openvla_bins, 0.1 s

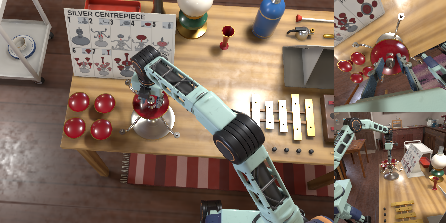R -57 -39 1267, 0 37 93, 95 28 -11, 46. Base. Camera 1381, 1 -35 -94

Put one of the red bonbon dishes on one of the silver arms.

128 125 121 128 128 128 84 128 128 128
